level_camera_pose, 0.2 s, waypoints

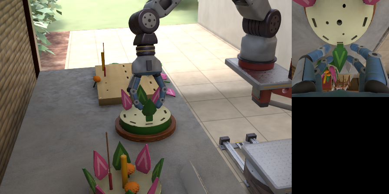R 0 444 894, 4 94 -34, 98 2 18, 50, tips 18 -33 147, 18 33 147, -18 24 148, -18 -28 149. Base. Camera 1379, -1 43 90, 100 2 0
R500611474504594466598502518050t500500500i500500500m500500500r500500500 B500500500

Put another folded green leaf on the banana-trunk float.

R500612474501594466598505517050t500501500m501496499r499504499
